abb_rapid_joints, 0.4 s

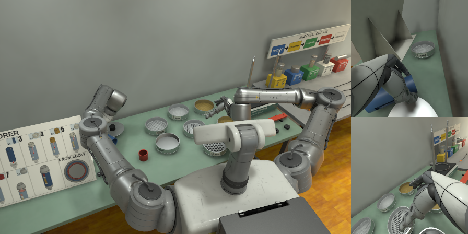R joints 77 73 -65 130 -140 75 -35, 617 -181 942, 55 53 -64, 70 -72 0, 104, tips 9 -10 133, 25 112 135, 7 113 135, -11 113 131. L joints 81 41 -79 41 -120 105 -29, 754 403 794, 26 22 -94, 66 -75 0, 33, tips 13 -15 134, 16 -80 136, 7 -47 80, -11 -44 71. Torso joints 564. Base. Camera -304 260 1711, 75 -20 -63, -26 -97 1
T_ROB_R: MoveAbsJ [77.0,73.4,-64.9,129.8,-139.9,75.3,-34.6], vmax, fine, tool0;
T_ROB_R: g_MoveTo 103.7;
T_ROB_R: Set_thumb [8.8,-10.0,133.1];
T_ROB_R: Set_index [24.9,112.3,134.9];
T_ROB_R: Set_middle [6.5,112.7,135.3];
T_ROB_R: Set_ring [-11.4,113.1,131.3];
T_ROB_L: MoveAbsJ [80.7,41.4,-79.3,41.3,-119.5,104.9,-29.4], vmax, fine, tool0;
T_ROB_L: g_MoveTo 32.5;
T_ROB_L: Set_thumb [12.7,-14.8,134.4];
T_ROB_L: Set_index [16.1,-80.0,136.1];
T_ROB_L: Set_middle [6.7,-47.0,80.0];
T_ROB_L: Set_ring [-10.7,-43.5,71.4];
Set_torso [563.5];
Set_base [0.0,0.0,0.0];

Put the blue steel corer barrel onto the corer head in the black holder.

T_ROB_R: MoveAbsJ [77.0,73.5,-64.9,129.9,-139.9,75.4,-34.5], vmax, fine, tool0;
T_ROB_R: Set_thumb [8.8,-9.9,133.1];
T_ROB_R: Set_index [24.9,112.2,134.9];
T_ROB_R: Set_middle [6.5,112.7,135.4];
T_ROB_R: Set_ring [-11.4,113.1,131.4];
T_ROB_L: MoveAbsJ [81.2,42.7,-79.6,44.7,-119.6,105.9,-27.1], vmax, fine, tool0;
T_ROB_L: g_MoveTo 16.6;
T_ROB_L: Set_thumb [13.4,-26.0,133.2];
T_ROB_L: Set_index [17.4,-69.4,133.6];
T_ROB_L: Set_middle [6.7,-46.9,76.1];
T_ROB_L: Set_ring [-10.7,-43.5,68.4];
Set_base [-0.3,0.2,0.0];
